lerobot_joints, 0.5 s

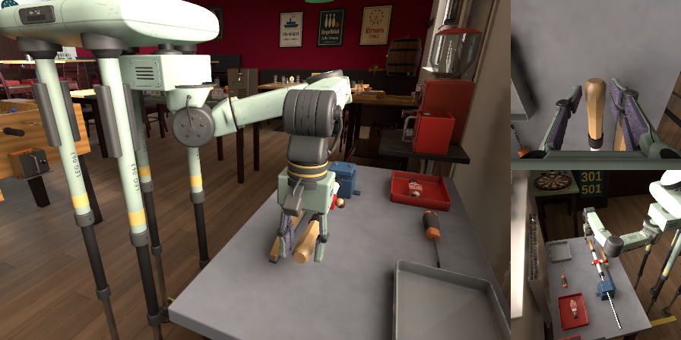R joints -30 103 84 117 76 91 3, 596 -207 854, 0 4 -100, -100 1 0, 46. Torso joints 592. Base. Camera 700 -638 1177, -39 85 -36, 91 41 -1
{"j1.pos": -29.7, "j2.pos": 103.0, "j3.pos": 84.1, "j4.pos": 116.8, "j5.pos": 75.7, "j6.pos": 91.5, "j7.pos": 3.2, "grip.pos": 38, "t1.pos": 592.2, "forward.pos": 0.0, "left.pos": 0.0, "turn_left.pos": 0.0}

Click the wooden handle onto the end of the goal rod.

{"j1.pos": -29.8, "j2.pos": 104.7, "j3.pos": 81.6, "j4.pos": 115.9, "j5.pos": 73.2, "j6.pos": 93.1, "j7.pos": 3.5, "grip.pos": 50, "t1.pos": 592.2, "forward.pos": 0.0, "left.pos": 0.2, "turn_left.pos": 0.0}
